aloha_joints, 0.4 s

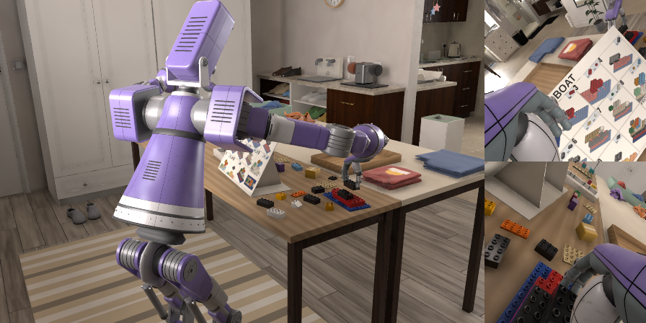R joints 86 58 -69 54 116 -63 -69, 558 -408 886, -1 2 -100, 63 78 1, 58, tips 15 9 124, 23 82 126, 6 82 125, -10 43 56. L joints 115 45 -73 66 106 -77 -38, 611 223 1113, 0 0 -100, -51 86 0, 46, tips 15 -17 124, 23 -78 125, 6 -78 125, -10 -41 66. Torso joints 451. Base. Camera -1073 -834 1498, 83 47 -30, 48 -88 -3
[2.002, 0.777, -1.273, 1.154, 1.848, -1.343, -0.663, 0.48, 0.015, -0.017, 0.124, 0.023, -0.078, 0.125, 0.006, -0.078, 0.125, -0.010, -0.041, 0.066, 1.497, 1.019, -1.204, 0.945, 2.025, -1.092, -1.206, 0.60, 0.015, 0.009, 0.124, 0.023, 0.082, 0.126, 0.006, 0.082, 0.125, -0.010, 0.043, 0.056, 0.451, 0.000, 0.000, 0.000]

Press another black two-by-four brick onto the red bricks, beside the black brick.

[2.002, 0.776, -1.273, 1.153, 1.849, -1.344, -0.664, 0.48, 0.015, -0.016, 0.124, 0.023, -0.078, 0.125, 0.006, -0.078, 0.125, -0.010, -0.041, 0.066, 1.487, 0.992, -1.200, 0.902, 2.018, -1.074, -1.218, 0.45, 0.016, 0.034, 0.121, 0.022, 0.070, 0.124, 0.005, 0.069, 0.123, -0.010, 0.043, 0.056, 0.451, 0.000, 0.000, 0.000]
